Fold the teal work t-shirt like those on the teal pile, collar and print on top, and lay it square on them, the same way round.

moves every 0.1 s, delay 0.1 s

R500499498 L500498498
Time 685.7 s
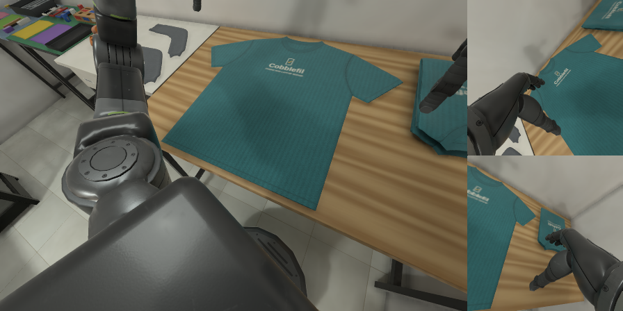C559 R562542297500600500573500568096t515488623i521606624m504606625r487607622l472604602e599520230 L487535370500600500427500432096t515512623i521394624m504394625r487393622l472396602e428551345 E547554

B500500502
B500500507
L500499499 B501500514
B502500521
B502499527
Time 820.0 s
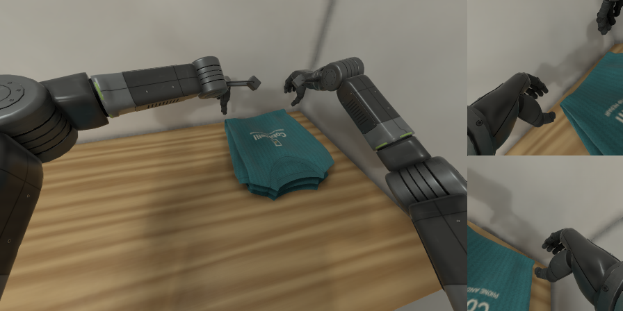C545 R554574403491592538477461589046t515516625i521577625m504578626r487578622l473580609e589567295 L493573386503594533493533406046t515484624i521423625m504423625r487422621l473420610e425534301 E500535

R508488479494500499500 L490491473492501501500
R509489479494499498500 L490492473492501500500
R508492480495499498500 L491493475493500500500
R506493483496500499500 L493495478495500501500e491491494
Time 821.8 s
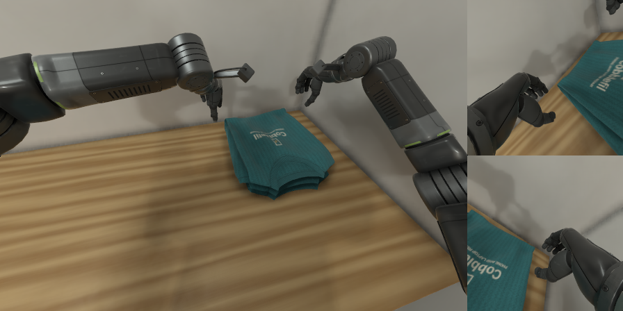C545 R560569390494596527476473593046t515516625i521577625m504578626r487578622l473580609e598564291 L487569369502598518492518402046t515484624i521423625m504423625r487422621l473420610e415527296 E500535

hold
R501499498t500495500i500505500m500504500r500505500l500505500 L499500497t500505500i500495500m500495500r500495500l500495500
R504501496499500500500t500490500i500510500m500510500r500510500l500511499 L499501494499498500500t500510500i500489500m500489500r500489500l500489499
R508503494498500500500t500485500i500515500m500515500r500515500l500512499 L499504491498497500500t500515500i500485500m500484500r500484500l500487498
R512504492497500499500t500483500i500516500m500517500r500516500l500512497 L500506487498496500500t500518500i500484500m500483500r500484500l500487496
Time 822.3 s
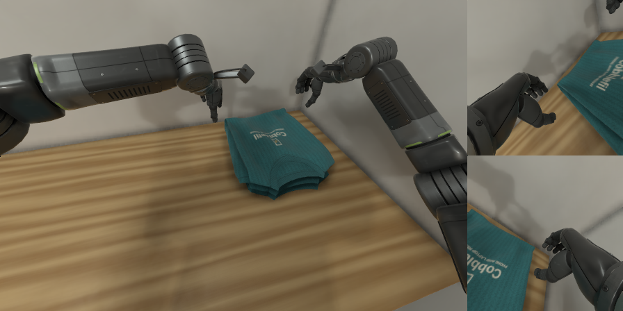C545 R561569389494596526475473593055t515512625i521582625m504582626r487583622l472585609e598564290 L487570368502598517493517402055t515488625i521418625m504418625r487418622l473415610e415527296 E500535

R515506490496500499500t500482499i500514500m500518500r500514499l500511495 L501508485497496500500t500518499i500486500m500483500r500484500l500488494
R516508489496500499500t500486498i500510500m500514500r500513499l500511495 L500510483496495500500t500514498i500490499m500487500r501491500
R516509488495500499500i500507499r500509500l500508496 L501511482496494500500i500493499r500493500l499493496
R517510488495500499500i500505499 L501513482496493500500i500495499r500495500
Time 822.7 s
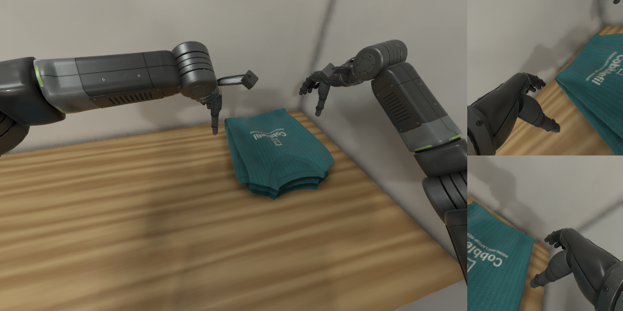C545 R566572386495597522475478594096t515490624i521601625m504604626r487601621l473598605e602565288 L487573363501599513499513401096t515510624i521399625m504397626r487398622l473401605e415527296 E500535

R515510487495500499500 L502513483496494500500t500501500
R515512487495501499500 L501514483496494500500
R513512488495500499500 L501514484497494500500
R513513488495500499500 L502515485497494500500e506503503
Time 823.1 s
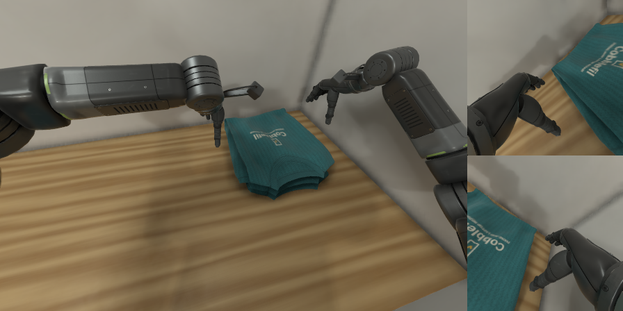C545 R573577381496599515475485596096t515487623i521605625m504606626r487607622l472604602e605567285 L488579356500600508508508401096t515513623i521395624m504394625r487393622l472399604e416528296 E500535

R512513487495500498500 L502516486497494500500e507502503
R513514486496500498500 L502516485497494499500e506503503
R512516485496500499500 L502518485497494499500
R512516486496500499500 L503519486498494499500
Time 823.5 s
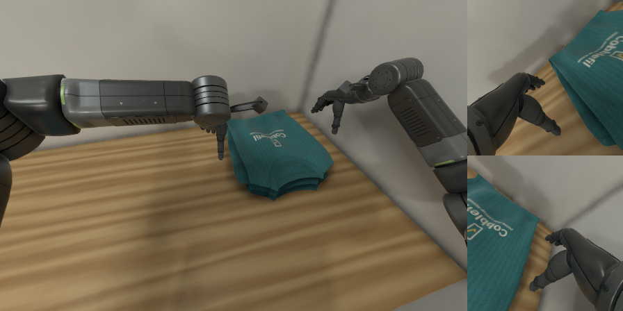C545 R578584376498600508475491596096t515487623i521604625m504606626r487607622l472604602e609569281 L489586351499600504517504401096t515512623i521395624m504394625r487393622l472399604e418530298 E500535

R511516486496500499500 L504519487498494500500
R509516487496500499500 L504519489498495500500
R506517489497500499500 L505520491498495500500
R503517492498500499500 L505521495499496500500
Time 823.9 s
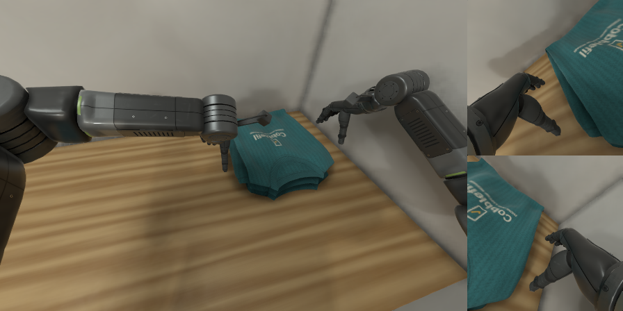C545 R583591371499600503475497597096t515487623i521604625m504606626r487607622l472604602e613571277 L490594345500600501525501403096t515512623i521395624m504394625r487393622l472399604e420533300 E500535

R501518495498500499500e504504494 L504520498
R500515496 L504518499500499500500e508509504
R500512497 L503514499e507506503
R500508497 L503510499e505504502
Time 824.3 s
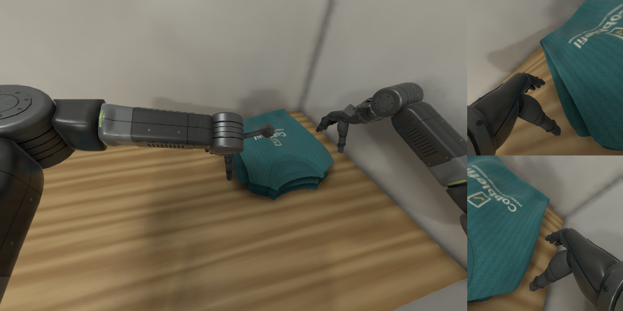C545 R584598368500600500475500597096t515487623i521604625m504606626r487607622l472604602e614573274 L492602344500600500528500404096t515512623i521395624m504394625r487393622l472399604e424537301 E500535

R499505499 L501506499
hold
R499500499
L499499499
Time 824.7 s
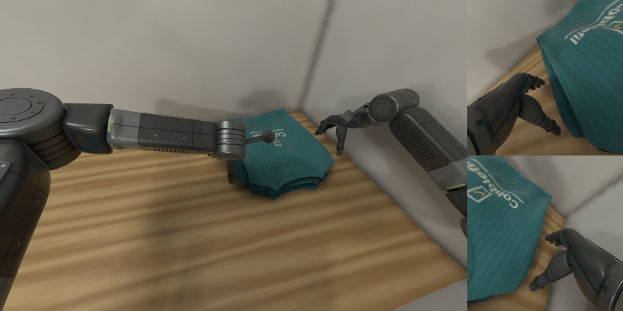C545 R584601368500600500475500597096t515487623i521604625m504606626r487607622l472604602e615574273 L493606344500600500528500404096t515512623i521395624m504394625r487393622l472399604e425539302 E500535

hold
hold
R499500500 L500499500
R499502501 L500499501
R499503502 L499499502500500499500
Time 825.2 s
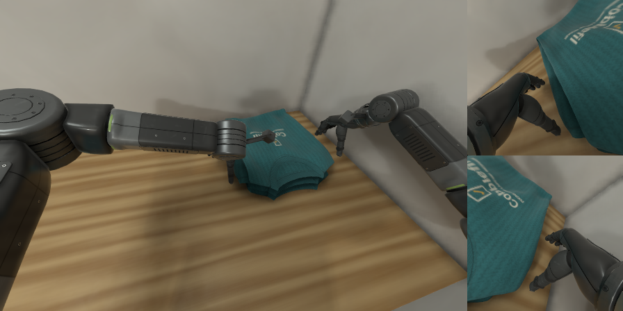C545 R585601368500600500475500597096t515487623i521604625m504606626r487607622l472604602e615574273 L493606344500600500528500404096t515512623i521395624m504394625r487393622l472399604e425539302 E500535

R499504502 L499499502
R499504502500501500500 L499500502
R499504502 L500500502
R499503502 L501499502
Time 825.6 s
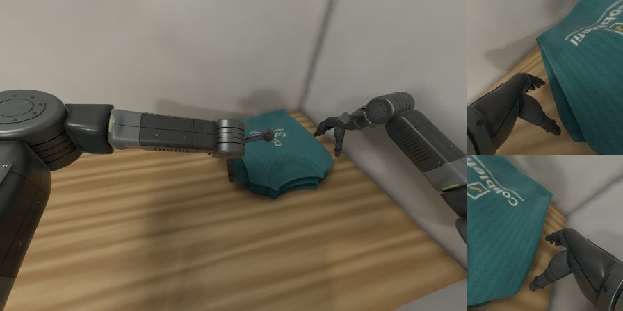C545 R585603369500600500476500597096t515487623i521604625m504606626r487607622l472604602e614575274 L494606345500600500528500404096t515512623i521395624m504394625r487393622l472399604e425539302 E500535

R499503502 L501499502
R499503501 L501499502
R498501500500501500500 L501499502
R497500499 L502499502
